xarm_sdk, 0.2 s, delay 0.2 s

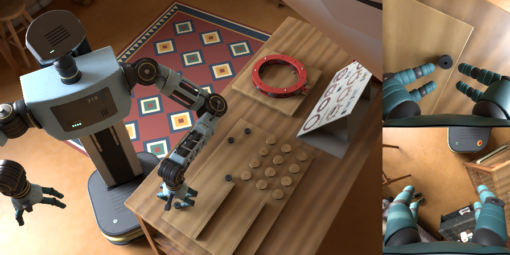R 355 -243 214, 0 0 -100, 0 100 0, 112, tips 19 -66 131, 19 66 131, -19 66 131, -19 -66 131. L 426 178 22, 1 0 -100, -65 -76 -1, 35, tips 19 26 110, 19 -25 110, -19 -25 110, -19 25 109. Base. Camera 989 82 1248, -56 18 -81, 40 92 -7
right.set_servo_cartesian([355.4, -242.5, 214.1, 180.0, -0.1, -180.0])
right.set_gripper_position(850)
right.move_thumb(18.6, -65.9, 131.1)
right.move_index(18.6, 65.7, 131.2)
right.move_middle(-18.6, 65.7, 131.2)
right.move_ring(-18.6, -65.7, 131.2)
left.set_servo_cartesian([426.1, 177.6, 21.6, -179.7, -0.1, -40.4])
left.set_gripper_position(265)
left.move_thumb(18.5, 25.6, 109.9)
left.move_index(18.6, -25.4, 109.6)
left.move_middle(-18.6, -25.3, 109.6)
left.move_ring(-18.6, 25.2, 109.5)
base.move(0.0, 0.0, 0.0)

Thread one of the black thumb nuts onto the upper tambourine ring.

right.set_servo_cartesian([355.4, -242.4, 214.1, 179.9, -0.1, -180.0])
right.move_thumb(18.6, -65.8, 131.2)
left.set_servo_cartesian([426.1, 177.6, 1.7, -179.7, -0.1, -34.5])
left.set_gripper_position(263)
left.move_thumb(18.5, 26.2, 109.3)
left.move_index(18.6, -24.9, 109.2)
left.move_middle(-18.6, -26.1, 109.2)
base.move(-0.2, 0.1, 0.0)
